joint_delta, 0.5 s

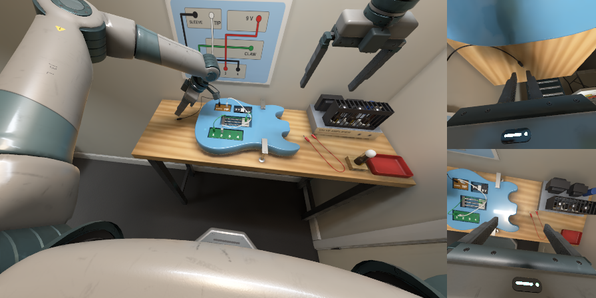R joints 122 47 -101 111 -76 89 -117, 576 -245 282, 21 0 -98, 0 -100 0, 128. L joints 105 21 -126 88 88 -94 -27, 656 286 60, 0 61 -79, -100 0 0, 26. Torso joints 669. Base. Camera 128 8 534, 57 7 -82, 12 -99 0

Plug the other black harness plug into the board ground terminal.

R499500500501499499501500 L447473504356580463583500 T501 B500500500
